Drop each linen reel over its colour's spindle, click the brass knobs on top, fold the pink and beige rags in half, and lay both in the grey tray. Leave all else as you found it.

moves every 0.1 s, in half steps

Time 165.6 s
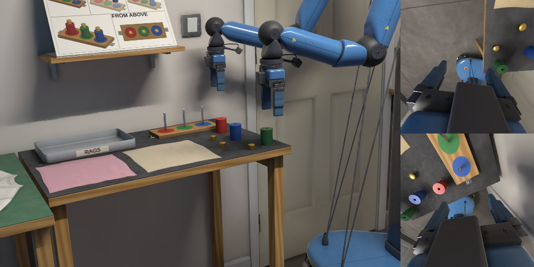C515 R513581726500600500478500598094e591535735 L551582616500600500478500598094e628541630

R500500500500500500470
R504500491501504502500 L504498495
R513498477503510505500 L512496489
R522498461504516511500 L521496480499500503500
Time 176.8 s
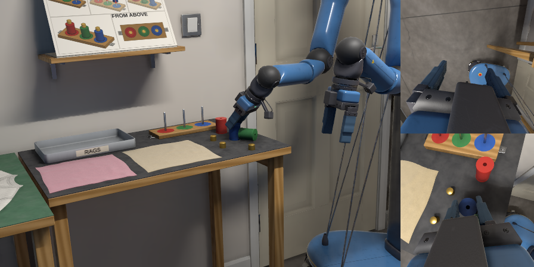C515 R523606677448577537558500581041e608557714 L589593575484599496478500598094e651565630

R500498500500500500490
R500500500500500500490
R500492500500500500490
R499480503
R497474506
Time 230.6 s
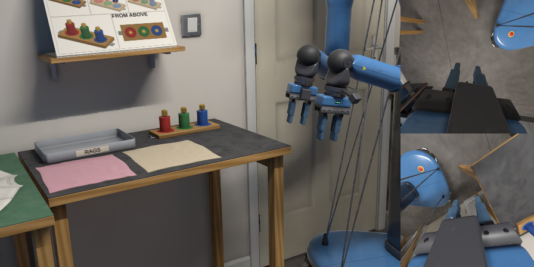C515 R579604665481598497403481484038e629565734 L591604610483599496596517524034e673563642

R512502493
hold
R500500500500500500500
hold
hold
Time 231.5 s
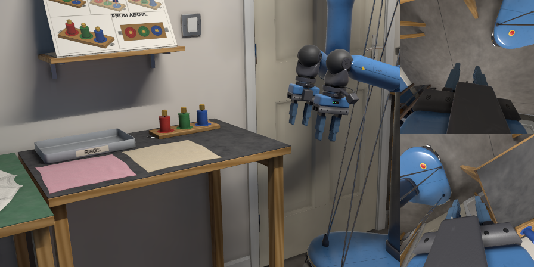C515 R579604663483598497403482481038e629565731 L589604609483598496596518520034e673563639

B507519485
B508523483
B510527480
B512531477
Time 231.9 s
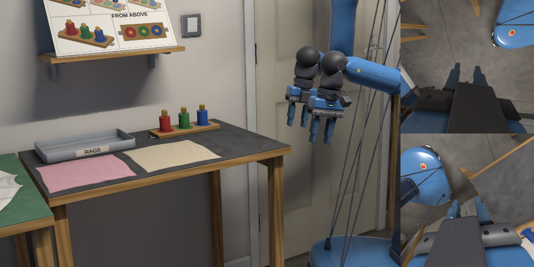C515 R576604656483598498403482486038e630565723 L583604602482598497597518514034e669563628

B513535474
B514539471
B516542468
B518545466
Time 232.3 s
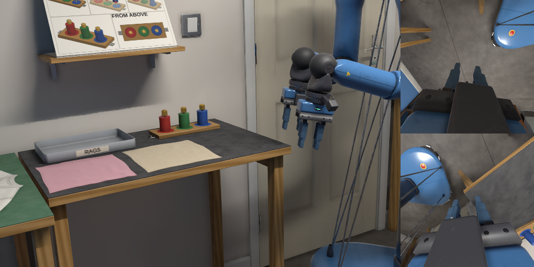C515 R570604645482598499402482495038e630565708 L572604591482598499598518505034e660563610

B519548464
B520551462
B521554460
B522557457
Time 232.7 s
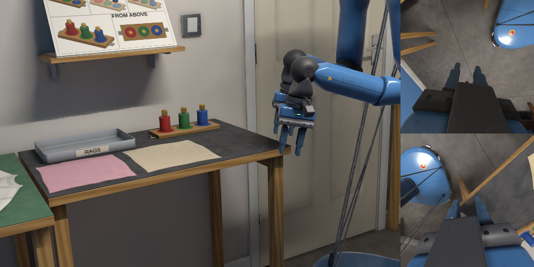C515 R561604633483598501402482507038e628565688 L556604578482598501598518493034e646563587

B523559455
B524560455
B525562453
B526564451
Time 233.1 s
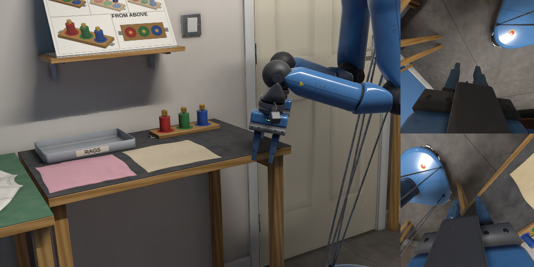C515 R549604621483598504404482520038e622565664 L538604567483598503597518481034e626563563

B526566451
B526567450
B527567449
B527568449
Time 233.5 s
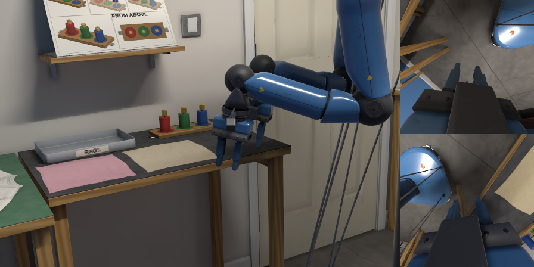C515 R534604608484598506408482534038e612565640 L514604557483598506592518466034e600563539

B527568449
B527568448
B528568448
B527568449
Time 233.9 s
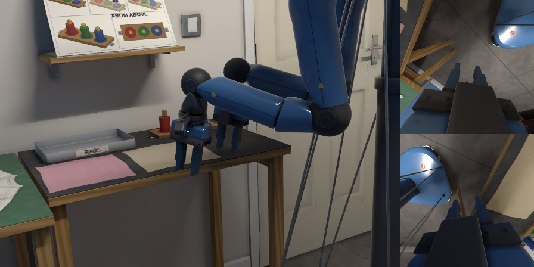C515 R513604597485598509415482550038e598565617 L484604550485598509585518450034e570563519

B527567450
B526565451
B526564452
B525562453
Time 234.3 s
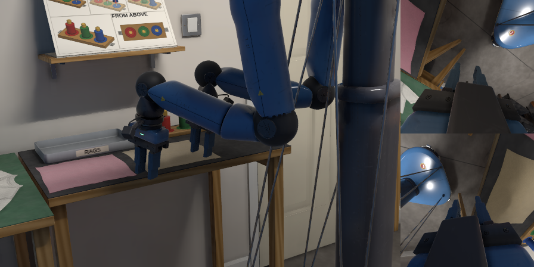C515 R494604590487598511424482563038e581565597 L459604548486598511576518438034e538563504

L501500502 B524561454
B523559456
B522556457
B521554459
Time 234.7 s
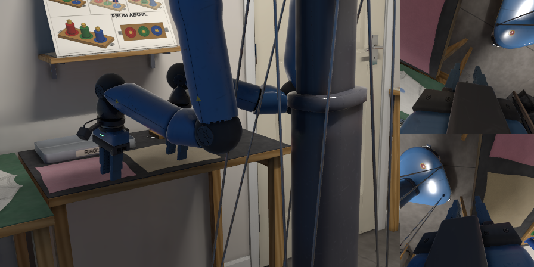C515 R477604587488598513433482572038e564565581 L436604550488598513567518428034e508563496

B520551462
B519548464
B517545466
B515542468
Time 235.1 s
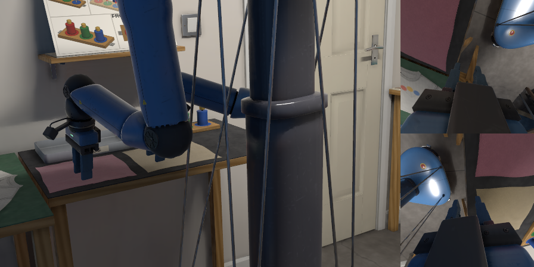C515 R462605586490598514442483579038e548565570 L418604554490598514559518421034e483563492

B514539471
B513535474
B512531477
B510527480
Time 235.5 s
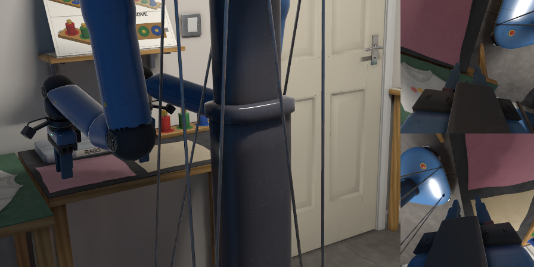C515 R453604586491598515447483583038e535565564 L406604558491598515553518417034e464563491

B509524482
B507520485
B505515489
B504510492
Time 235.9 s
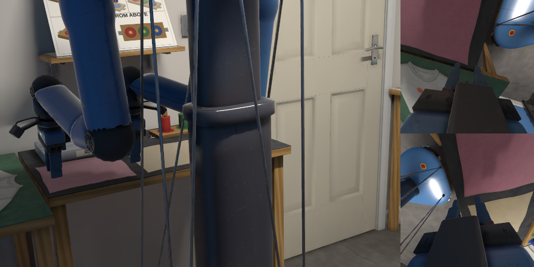C515 R447605587492598515451483586038e528565560 L399604560491598515549518415034e454563491

B502506495
hold
hold
hold
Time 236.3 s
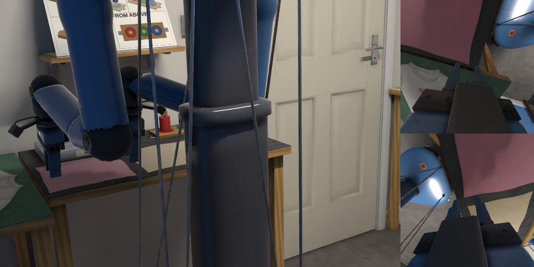C515 R446604587492598515452483586038e527565560 L398604561491598515548518414034e452563491

hold
hold
R494514506494500497496 L492516507494500497500
R491530509487500493500 L489532513486500492500
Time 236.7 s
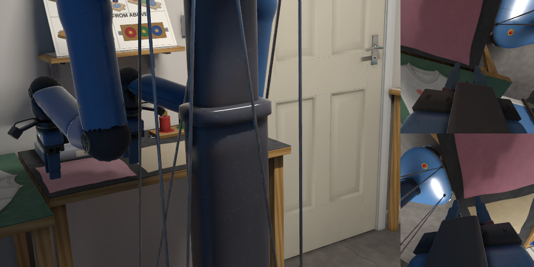C515 R446606587493599514452485586038e526565560 L398606561492599514548516414034e451564492

R493540508484502491500 L489540513484502491500
R497544506484502491500 L493544508484502491500
R497538504487500493500 L497538504487500493500
R500528500491500496500 L502526499491500496500
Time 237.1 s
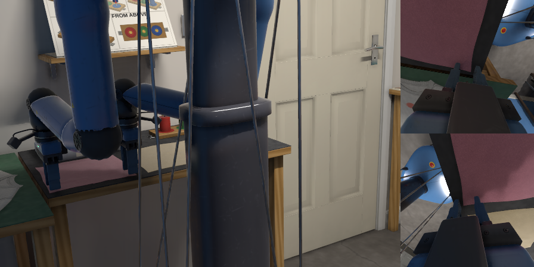C515 R445616589500600501452499588034e521564563 L396616564499600501548501412034e445565499

R501520497 L501520497
R502516499 L502516499
L500508500
R502504499 L500504500
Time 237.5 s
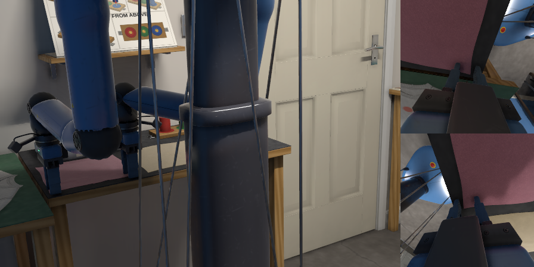C515 R445618589500600501452499588034e520564563 L396618563499600500548501412034e445565500

hold
hold
R502504499499500498466 L500504500499500498466
hold
hold
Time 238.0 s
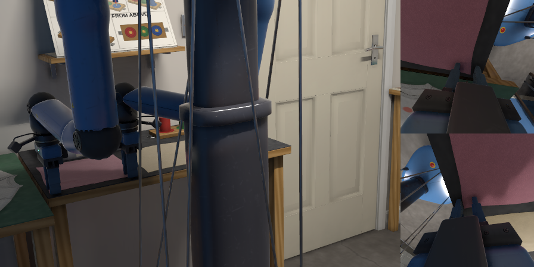C515 R445618589500600501452499588017e520564563 L396618563500600500548500412030e445565500

hold
hold
hold
hold
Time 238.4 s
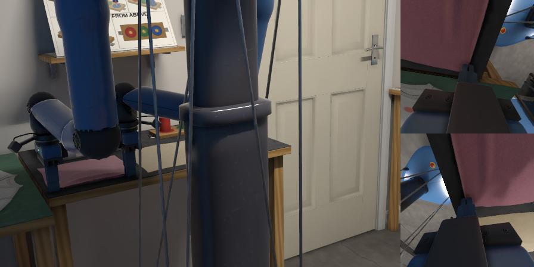C515 R444618589500600501452499588002e520564563 L396618564500600501548501412002e444565500

hold
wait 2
R497480511506500503500 L495480507505500504500
R490456524513500507500 L489456522514500508500
R485442535518500508500 L483442535519500510500
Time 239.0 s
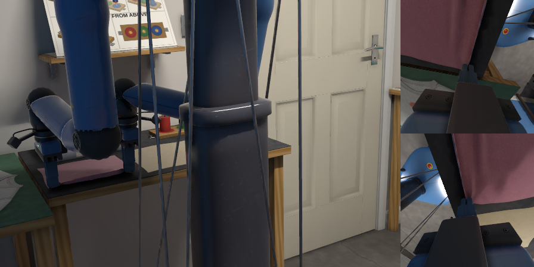C515 R443613591497600505452494588002e520564563 L395613566497600506548506413002e445565500

R482440542519500510500 L479440541519500510500
R476444552516502509500 L472444552515500510500
R470454562513502507500 L468452563511500508500
R466468571511500503500 L464466572510500506500
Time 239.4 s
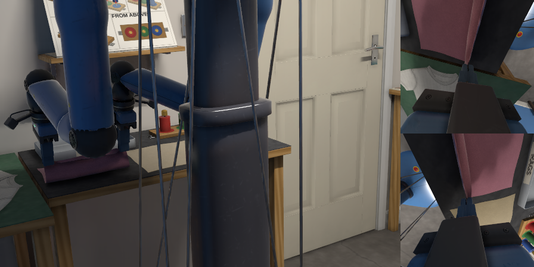C515 R438601603490598517453480586002e516563565 L389601577491598517547519414002e440565506

R464482575508500502500 L462482576507500505500
R466500571499500498500 L464498572500500500500
R469514565493500495500 L468514566491500496500
R471526559487500493500 L470526562487500493500
